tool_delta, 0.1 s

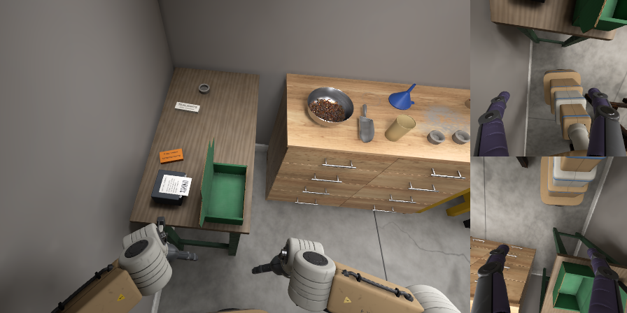R 154 767 70, 0 100 0, -100 0 -8, 126, tips 0 -74 146, 0 74 147. L -165 772 93, 0 100 0, 100 0 8, 126, tips 0 75 146, 0 -74 147. Base. Camera 1856, 3 87 49, 100 -3 0

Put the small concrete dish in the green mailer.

R500499500500500500500 L500501500500500500500 B508471535
